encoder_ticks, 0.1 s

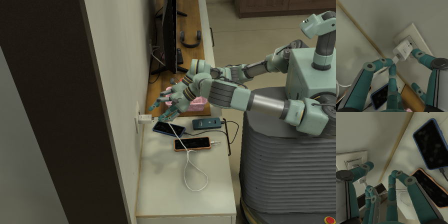R joints 44 30 -30 108 76 -100 -108, 614 -154 170, 61 36 -71, -78 11 -61, 29, tips 0 -54 147, 6 3 150, -6 3 150. L joints 104 -8 -119 84 -153 93 72, 640 -59 210, 78 19 -59, 62 -14 77, 33, tips 0 58 147, 8 -3 145, -7 -3 145. Torso joints 26. Base. Camera 506 1217 1280, 6 -77 -63, -100 -2 -7
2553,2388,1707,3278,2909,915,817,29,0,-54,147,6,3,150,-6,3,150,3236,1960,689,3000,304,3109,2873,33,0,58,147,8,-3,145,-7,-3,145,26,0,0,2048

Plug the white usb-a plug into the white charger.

2553,2388,1707,3277,2909,916,817,14,0,-54,147,0,3,146,2,2,147,3233,1961,689,2993,305,3105,2869,32,0,58,147,-8,-1,137,6,1,138,26,0,0,2048
